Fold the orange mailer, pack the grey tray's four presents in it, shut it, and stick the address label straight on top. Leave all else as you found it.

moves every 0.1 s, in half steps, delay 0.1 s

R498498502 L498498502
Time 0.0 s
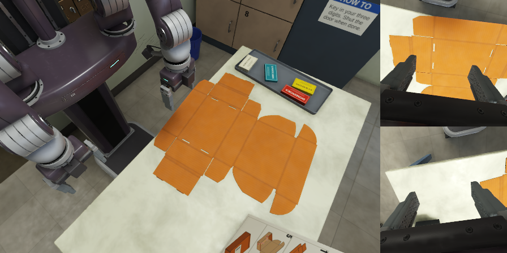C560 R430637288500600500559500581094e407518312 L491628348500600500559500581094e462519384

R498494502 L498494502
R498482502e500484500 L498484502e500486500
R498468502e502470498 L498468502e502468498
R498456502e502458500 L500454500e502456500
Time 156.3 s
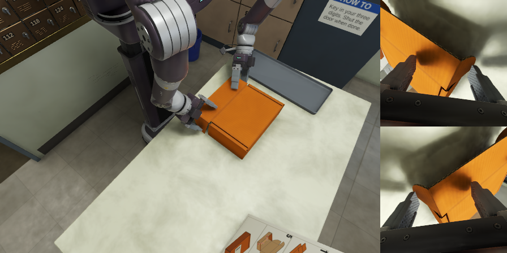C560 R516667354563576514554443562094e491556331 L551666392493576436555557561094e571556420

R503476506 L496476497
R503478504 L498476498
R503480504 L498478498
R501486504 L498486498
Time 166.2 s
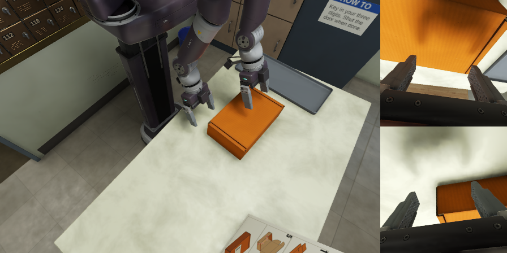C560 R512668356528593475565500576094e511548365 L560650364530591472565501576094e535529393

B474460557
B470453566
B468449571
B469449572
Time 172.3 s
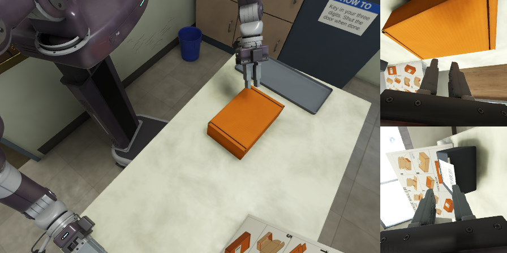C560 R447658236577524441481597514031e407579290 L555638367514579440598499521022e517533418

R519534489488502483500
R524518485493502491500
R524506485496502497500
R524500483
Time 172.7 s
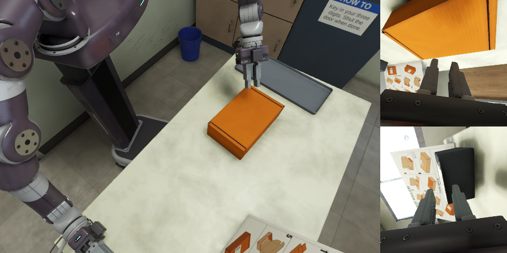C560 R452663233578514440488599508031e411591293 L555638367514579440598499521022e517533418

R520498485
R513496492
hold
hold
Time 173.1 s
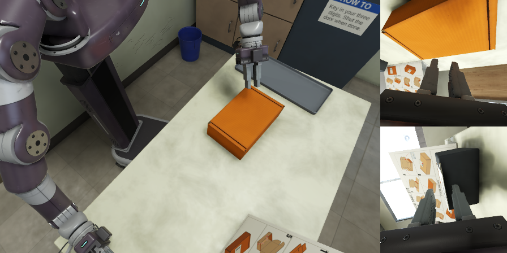C560 R455664231578514439488599508031e413592293 L555638367514579440598499521022e517533418

R498498502
R498498500500500498484
hold
hold
hold
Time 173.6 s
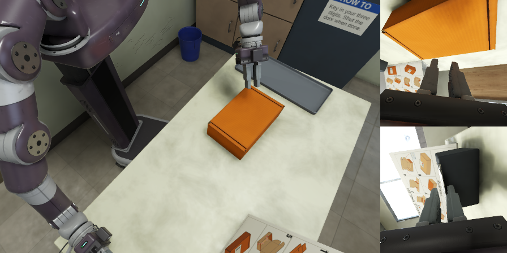C560 R455664230578513439489599508015e413593293 L555638367514579440598499521022e517533418

R499496504500500500484
hold
hold
hold
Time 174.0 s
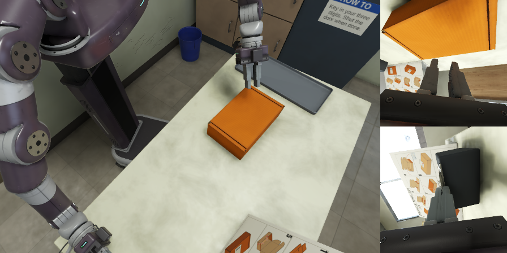C560 R455663230578513439489599508000e413592293 L555638367514579440598499521022e517533418

hold
R499492504
R500482502
R504466499
R508456497
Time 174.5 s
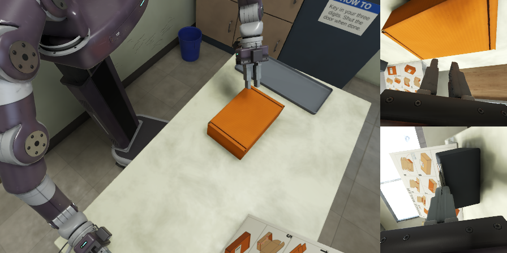C560 R455662230578514439489599508000e413589292 L555638367513579440598499521022e517533418

R509454493
R511454492
R511452490
R511450492
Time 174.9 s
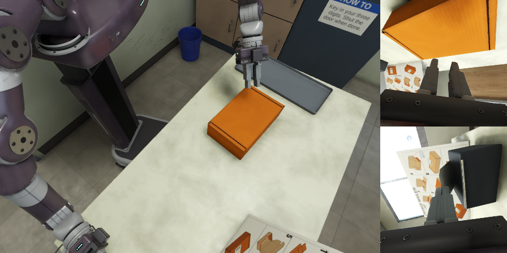C560 R458653229578514439489599508000e415579289 L555638367514579440598499521022e517533418

R509448495
R507452495
R506468497
R502486500
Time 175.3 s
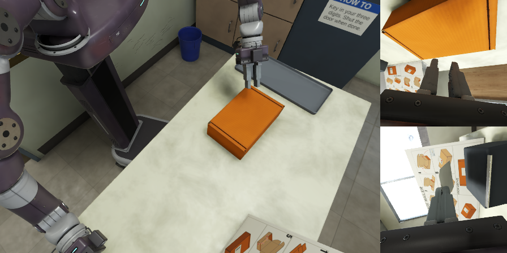C560 R460643227578514439489599508000e416570287 L555638367514579440598499521022e517533418

hold
hold
R522500541 L513506480
R547502580 L527512458
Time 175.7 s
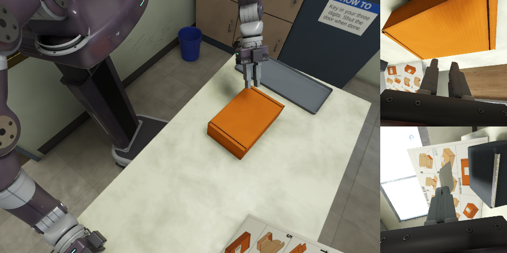C560 R460642227578513439489599508000e418569287 L555638367514579440598499521022e517534417

R560504599498502498500 L534518449
R562504599498502498500 L534516453500500500500
R559504597 L520508471
R557504597500502498500
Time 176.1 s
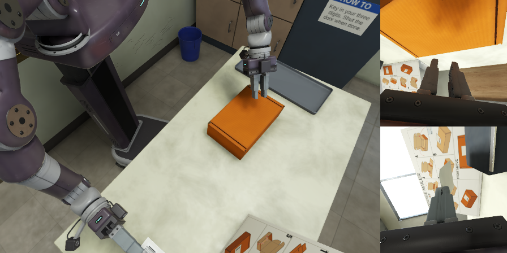C560 R473644247577513438490599507000e429568291 L562642356513579440598500520022e518542412

R556504599
R556502599498500498500
R558504599498500498500
R559504597497502496500
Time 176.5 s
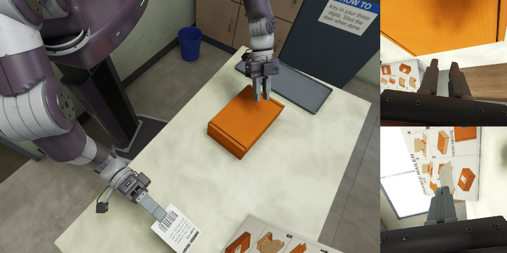C560 R486645267577512437491599507000e446570299 L562642356513579440598499521022e518542412

R559504597
R557504597
R555504597498502498500
R557504597
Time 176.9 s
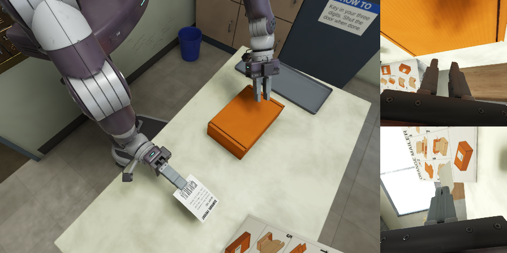C560 R499646287576510436492599507000e468574317 L562642355513579440598499521022e518542412

R557504597
R557504597500502498500
R557502597 L498498502
R557504597500502498500
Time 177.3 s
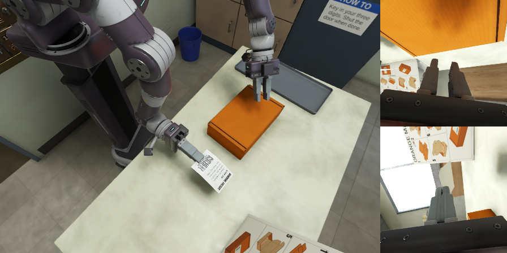C560 R512648307575509435493600506000e482575346 L562642356513579440598499521022e518542412

R557504597498502500500
R555504595498502500500
R557504595500502498500
R557504595500502498500
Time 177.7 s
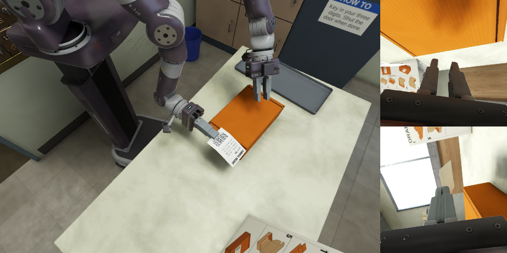C560 R524649327574508434494600505000e485576370 L563642356513579440598499521022e518542412

R559504595500502500500
R557504593500502500500
R557504593
R552504588500500500500
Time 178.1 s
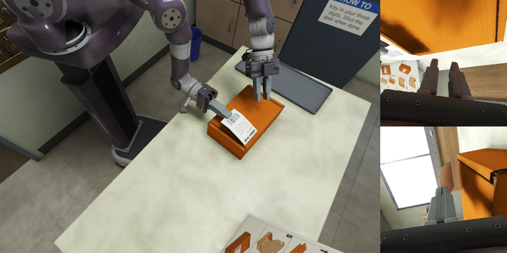C560 R537650348573507432495600504000e484579386 L563642356513579440598499521022e518542412

R532502556
hold
hold
hold
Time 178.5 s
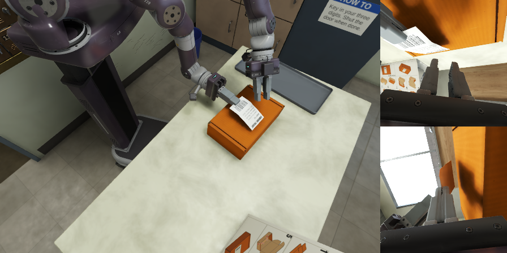C560 R543651357573507432495600504000e483581389 L563642356513578439598499521022e518542412

hold
hold
R500498498
hold
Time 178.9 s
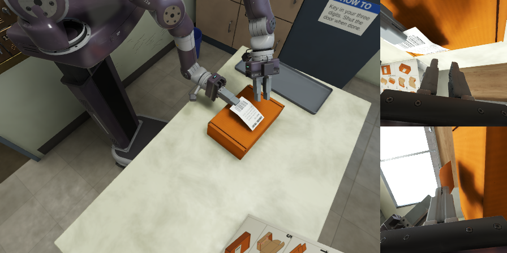C560 R543651357573507432495600504000e483581389 L563642356513578439598499521022e518542412

R498498498
hold
hold
R498508500 L488522469
R496520501502500502500 L480546438
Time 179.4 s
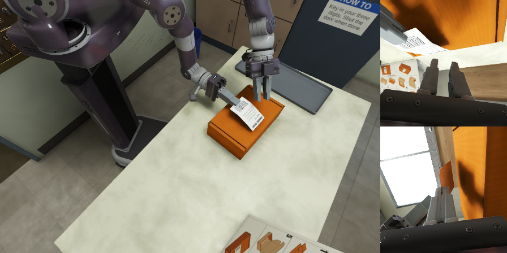C560 R543651357573507432495600504000e483581389 L563642355513578439598499521022e517544410

R494528499504500503500 L476556429
R496526501504500503500 L480552438
R496526503503500504500 L485548462
R496524503503500504500 L492542485500500498500
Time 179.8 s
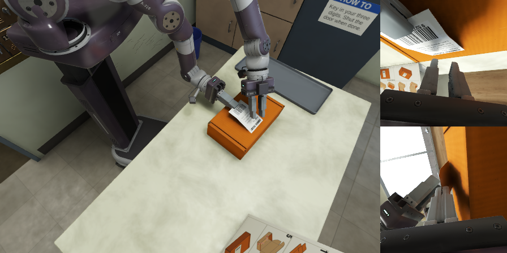C560 R543657357573510432493600507000e482586389 L558654341513579440598500520022e514558403

R496514503 L496532499
L498522500
hold
L498510500
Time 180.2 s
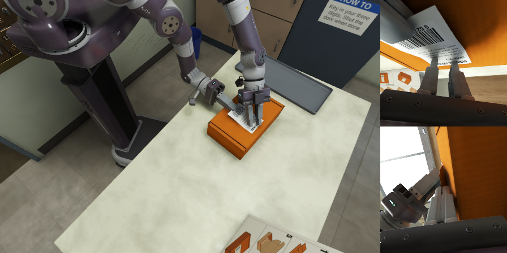C560 R542659357572511432492599508000e481587388 L558659341513578439598499520022e513563403

hold
hold
R498498500500500500510
R498498500500500500509
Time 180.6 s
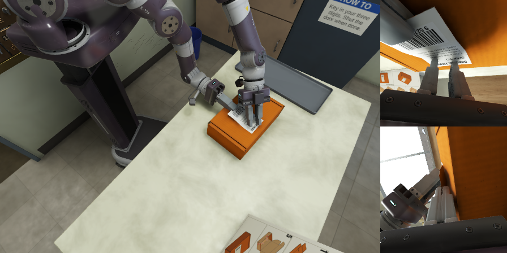C560 R542659357572511432492599508009e481587389 L558659341513578439598499520022e513563403

hold
hold
R488500502
R473498506
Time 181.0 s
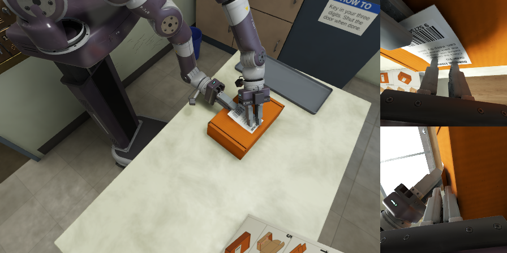C560 R542659357573511432492599508008e481587389 L558659341513578439598499520022e513563403

R458496506
R450492501
R442488492
R429482479
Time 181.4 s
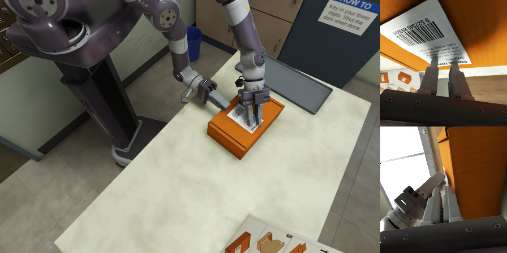C560 R532658358573512432491599508008e479583392 L558659341513578439598499520022e513563403

R423478466500502502510 L496504503
R424476458503502504500 L491492507
R425474454504500503512 L480488519
R423472452504500503500 L464488531
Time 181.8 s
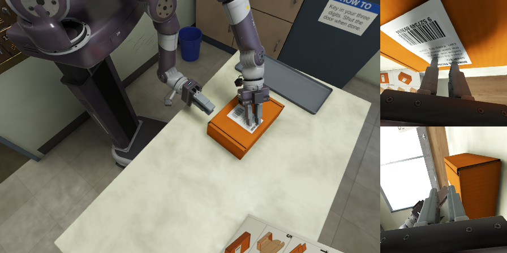C560 R516654350573515433489599510030e477576393 L557658342513578439598499520022e513559403

R438476462503502504500 L460500534
R467488480 L475512522
R491496493 L489516510
L496510503
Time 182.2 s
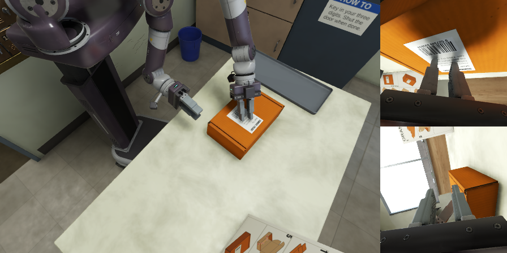C560 R508651345572518433487598512030e476573392 L551659347514578439598499520022e513557404

L495502505
L491492507
L478488519
L464488533
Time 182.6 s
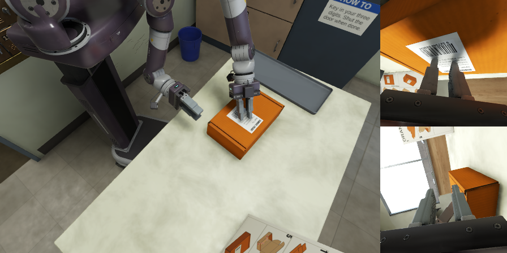C560 R508651345572518433487598512030e476573392 L550658349513579440598499520022e513554405

L460500536
L475514522
L489518508
hold
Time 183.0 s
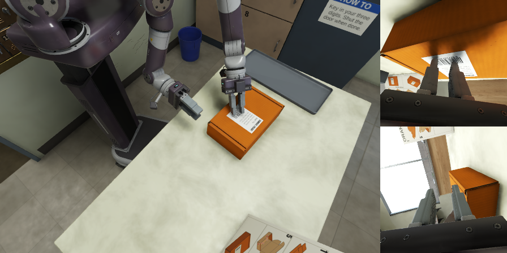C560 R508650345572517433487598512030e476573392 L544659354514578439598499520022e512553406

hold
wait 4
R500500502
hold
hold
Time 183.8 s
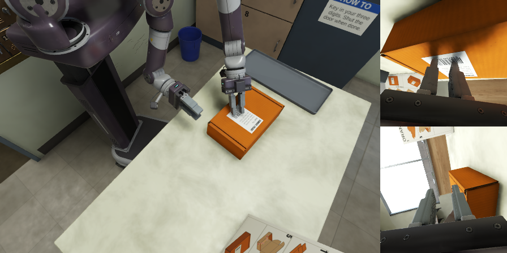C560 R508651345572517432487598512030e476573392 L544659354513578439598499520022e512553406

hold
L501474508502500502504
L507440519502500502516
L517420534
L519424552500500500512
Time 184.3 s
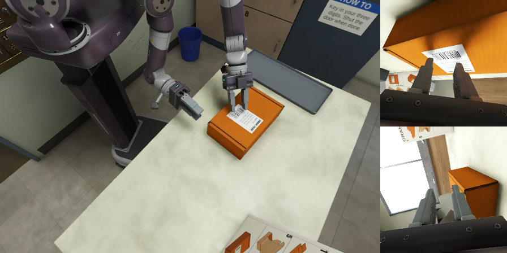C560 R509651345572518433487598512030e476573392 L546652357513579440598499520038e513543409

L522426558
L521432554
L513458535
L504484512
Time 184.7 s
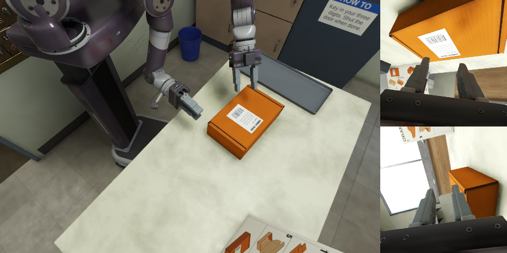C560 R508651345572517433487598512030e476573392 L550638368513579440598499521050e515531418

hold
hold
hold
hold
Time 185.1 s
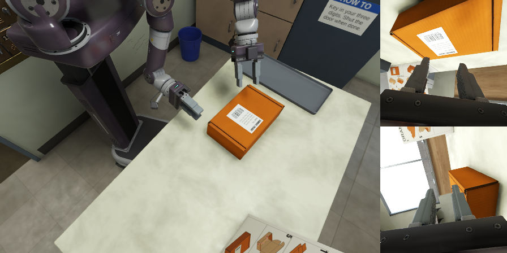C560 R508651345572517433487598512030e476573392 L551637368513579440598500520050e515530418

hold
hold
hold
hold
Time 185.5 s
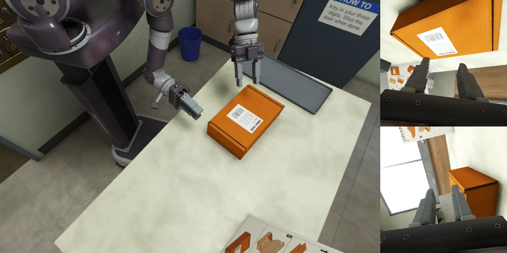C560 R508651345572517433487598512030e476573392 L551637369513579440598500520050e515530418

hold
hold
hold
hold
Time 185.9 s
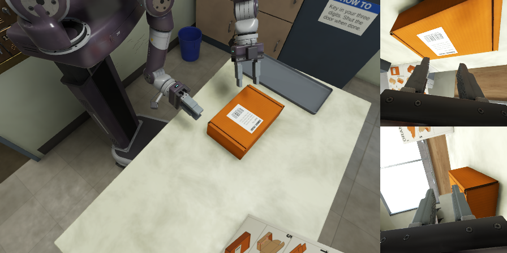C560 R508651345572517433487598512030e476573392 L551637368513579440598500520050e515530418

done
